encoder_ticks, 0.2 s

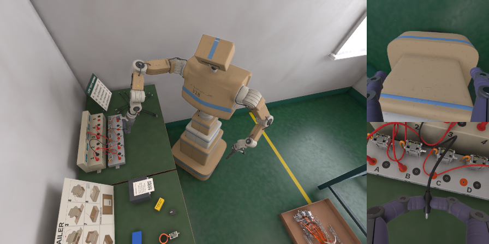R joints 110 27 -118 81 -70 -11 -98, 566 -339 917, 44 -26 -86, -49 -87 2, 4, tips 0 -11 129, 0 10 129. L joints -32 28 -7 85 -44 -37 -122, 26 314 501, -13 -23 -96, 99 7 -15, 126, tips 0 75 146, 0 -74 147. Torso joints 447. Base. Camera 887 354 1890, -51 -33 -80, -57 82 2
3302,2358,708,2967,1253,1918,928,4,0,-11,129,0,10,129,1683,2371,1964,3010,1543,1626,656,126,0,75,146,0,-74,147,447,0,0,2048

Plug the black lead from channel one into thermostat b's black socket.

3295,2338,685,3004,1266,1790,990,0,0,3,120,0,-12,113,1683,2371,1964,3010,1543,1626,656,126,0,75,146,0,-74,147,447,0,0,2048
